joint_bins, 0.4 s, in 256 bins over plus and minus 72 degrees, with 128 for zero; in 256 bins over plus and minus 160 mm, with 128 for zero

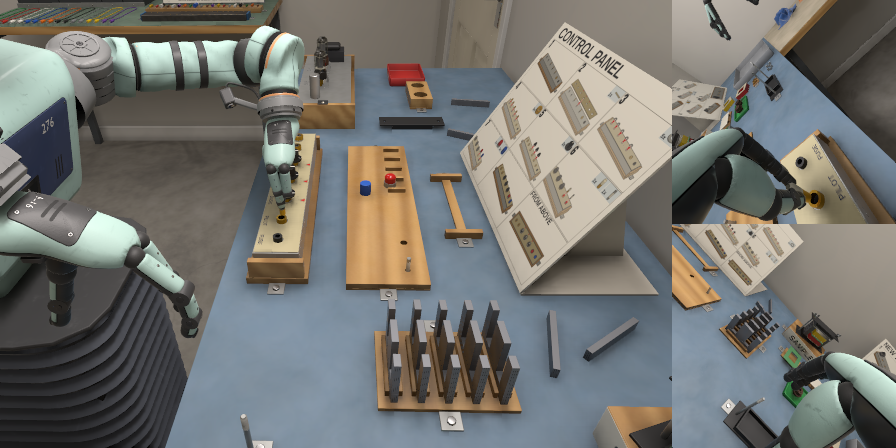R joints 58 140 -26 134 131 -58 52, 397 -331 196, -1 0 -100, 100 0 -1, 81, tips 13 -10 103, 18 89 104, 3 90 105. L joints 85 49 -49 111 114 -83 21, 469 9 81, 1 0 -100, -16 99 0, 0, tips 13 -31 105, 13 -49 106, 5 -37 56. Torso joints 151. Base. Camera 563 -573 457, -2 81 -59, 100 1 -1

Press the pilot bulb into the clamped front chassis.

128 128 128 128 128 128 128 255 128 128 128 128 128 128 128 128 128 127 128 128 129 127 129 128 0 128 128 128 128 128 128 128 128 128 128 128 128 128
